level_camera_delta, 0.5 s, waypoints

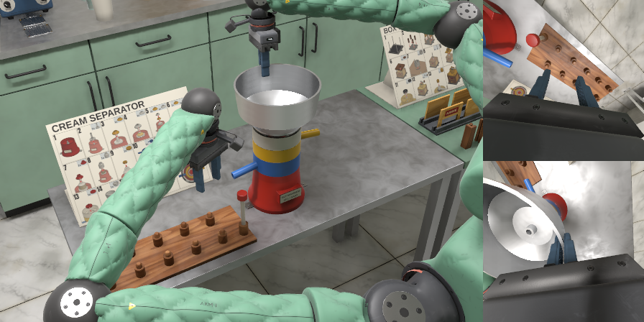R 40 684 1315, 3 99 -12, -29 12 95, 5. L -108 815 1005, 0 100 0, -61 0 -79, 50. Base. Camera 1046, -2 60 80, 100 3 0

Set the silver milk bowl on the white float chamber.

R500505500499500500495 L500500500500500500500 B500500500
